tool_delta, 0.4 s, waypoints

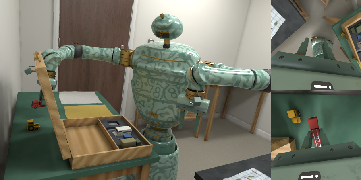R -403 369 944, -13 98 -13, -64 1 76, 24. L 244 326 734, 0 100 -1, -92 0 40, 44. Base. Camera 464, 3 26 96, 99 -12 0

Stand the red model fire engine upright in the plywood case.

R412387465498500511498 L500500500 B500500500
